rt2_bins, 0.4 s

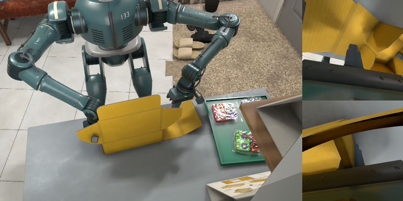R 493 -116 774, 1 0 -100, 6 -100 0, 9. L 444 206 822, 11 -31 -94, 34 -88 33, 0. Base. Camera 1147 -24 1824, -61 11 -79, 19 98 -1

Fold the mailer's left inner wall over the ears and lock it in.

0 128 128 128 128 128 128 254 136 186 135 96 153 157 254 128 128 128
